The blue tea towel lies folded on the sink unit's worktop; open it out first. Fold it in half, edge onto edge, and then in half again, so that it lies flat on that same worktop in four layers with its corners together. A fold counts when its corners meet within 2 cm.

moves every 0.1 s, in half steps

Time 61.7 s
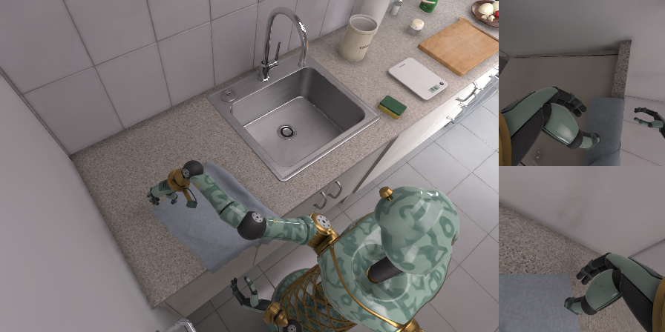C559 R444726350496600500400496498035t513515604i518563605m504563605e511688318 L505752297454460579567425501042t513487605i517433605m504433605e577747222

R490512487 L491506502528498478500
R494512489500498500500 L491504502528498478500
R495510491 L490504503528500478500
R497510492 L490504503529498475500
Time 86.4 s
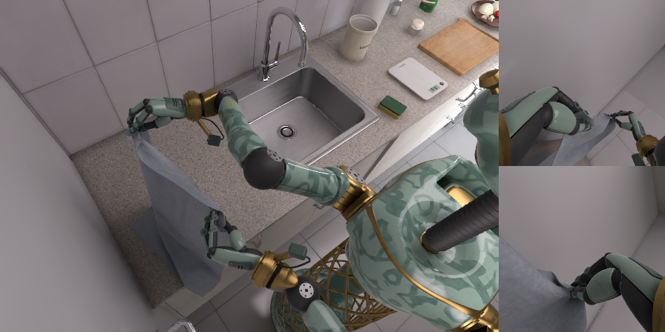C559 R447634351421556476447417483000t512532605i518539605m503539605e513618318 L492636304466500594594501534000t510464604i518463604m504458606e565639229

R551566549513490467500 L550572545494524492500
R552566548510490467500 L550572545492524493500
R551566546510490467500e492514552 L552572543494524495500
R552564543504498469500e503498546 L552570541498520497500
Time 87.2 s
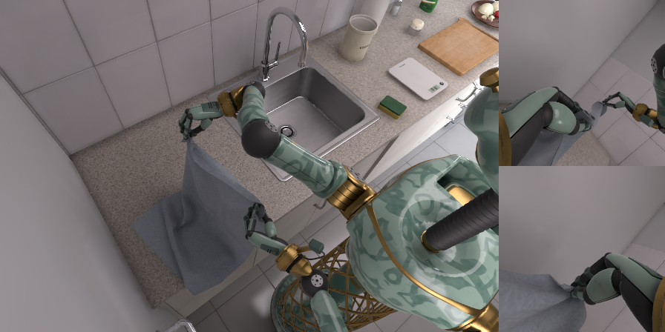C559 R468664369449583475417446488000t512532605i518539605m503539605e512620336 L513666321488503599599499512000t510464604i518463604m504458606e565664231

R549560527487518477500 L549564527502506503500
R549560530487518477500 L549564530502506503500
R550560532487518477500 L550562532502506503500
R548558529487518477500 L545562526502506503500
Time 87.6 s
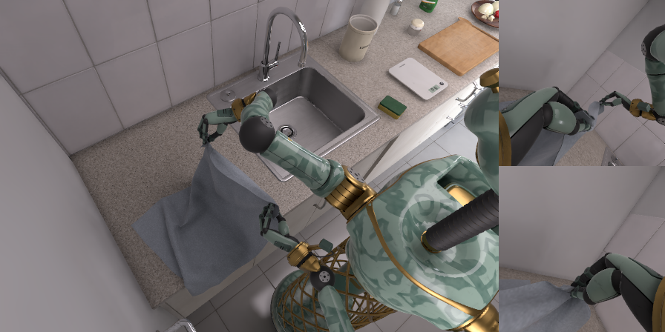C559 R479677375460588472408460505000t512532605i518539605m503539605e511624342 L523680328492500600600501508000t510464604i518463604m504458606e570681235

R542552525487518477500 L534560517504506502500
R536544517485520484500 L515556503499502498500i496522485
R531536507485526494500 L498552491492494493500
R523528500486528498500 L481548482491488492500
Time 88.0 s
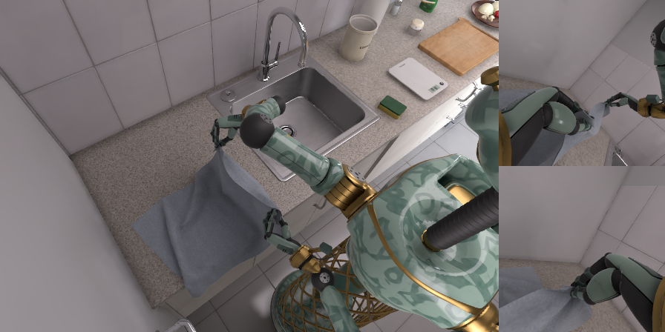C559 R486687379463588469408470525000t512532605i518539605m503539605e511628346 L525692328491503600600499509000t510464604i518463604m504458606e578691239

R519522498486528498500 L469544473491488492500
R518520496485528497500 L464542470490488490500
R519520498485528497500 L462542471488486491500
R519520498484528499500 L463544473489486493500
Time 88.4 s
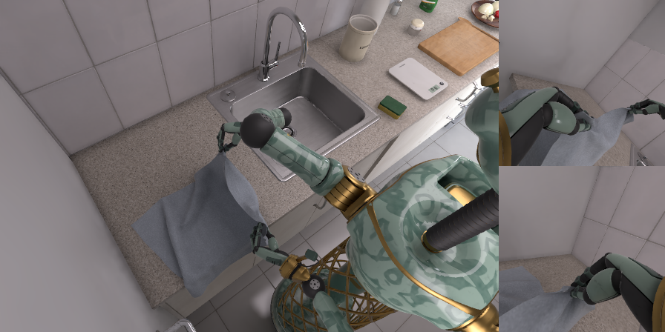C559 R489691378458585467415476547000t512532605i518539605m503539605e511628347 L516702322481511598598494519000t510464604i518463604m504458606e577690239

R519520498484528499500 L465544474491486492500
R520522500484528499500 L472540477491486492500
R524524502484528499500 L481538482488488491500
R531530507486530501500 L499536493491496495500
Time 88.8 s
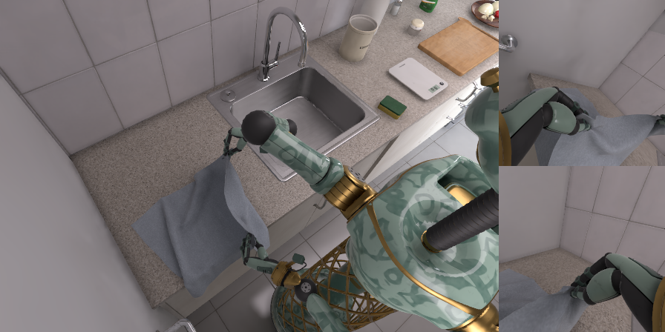C559 R493697379450581468428482567000t512532605i518539605m503539605e512628349 L510712318474519595595490528000t510464604i518463604m504458606e577690241

R537536515489530506500 L516534505492508499500
R542540521489530509500 L535530516491514502500
R547544524487530510500 L547526524491518502500
R548546526490530510500 L551526526491518502500
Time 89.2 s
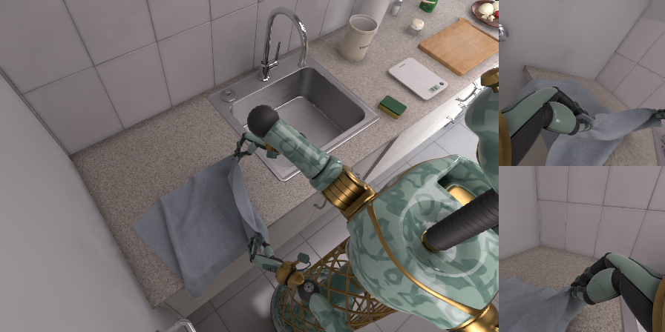C559 R501706384438574474446485583000t512532605i518539605m503539605e515635359 L517719322484524596598492518000t510464604i518463604m504458606e578692242

R547546524490532510500 L552526525491518502500
R546546523489532509500 L552526525492518503500
R546548523489532509500 L551526523492518503500
R545546526489530509500 L551526523491518502500
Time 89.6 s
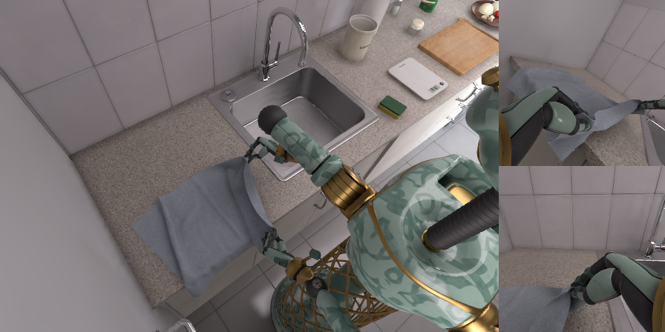C559 R510716389428567484469489594000t512532605i518539605m503539605e522646369 L529725327496530595600494506000t510464604i518463604m504458606e581695243

R545546526489530509500 L551526526491518502500
R547546524487532510500 L552526528493518501500
R547546524490532510500 L551526526494518502500
R546546523490532510500 L550526525492518503500
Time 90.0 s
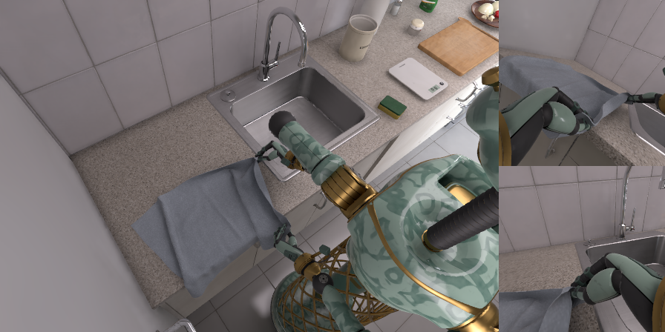C559 R520726396420561497493495600000t512532605i518539605m503539605e529657375 L540731334508535593600496493000t510464604i518463604m503458606e583697245

R544546524489530509500 L551526526491518502500
R531532517492522506500 L536518517494512502500
R515512506
L504500499
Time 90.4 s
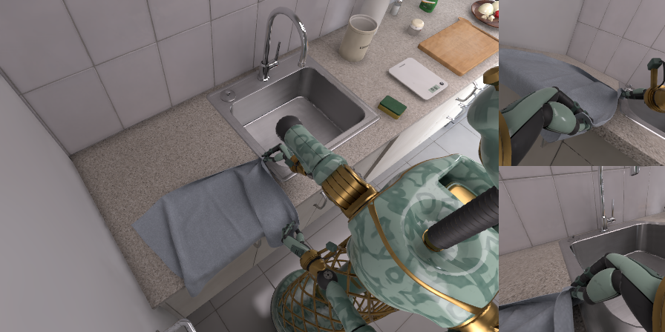C559 R525732399418557504505500600000t512532605i518539605m503539605e535664377 L546734337514538591599497486000t510464604i518463604m503458606e584698247

hold
L502500499
hold
R502500499
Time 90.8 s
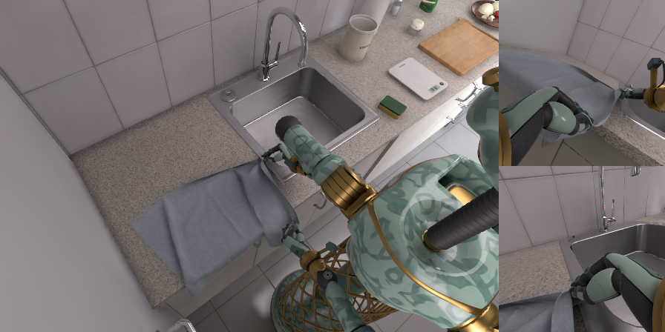C559 R525732399418558504505500600000t512532605i518539605m503539605e534664376 L546734337514538591599497486000t510464604i518463604m503458606e584698247

R499500498
hold
hold
hold
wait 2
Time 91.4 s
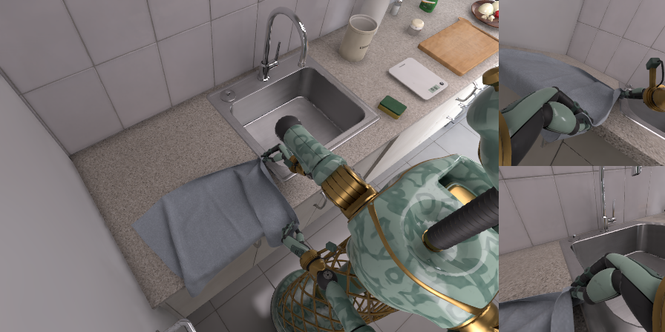C559 R524732399418558504505500600000t512532605i518539605m503539605e534663376 L546734337514538591599497486000t510464604i518463604m503458606e584697247

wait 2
Lt508466480i496520488m501512493
Lt505485492i499503497m500499497
Lt503513500i501479503m500485500
Lt503525501i501471502m500475501
Lt505529501i500473501m501478500
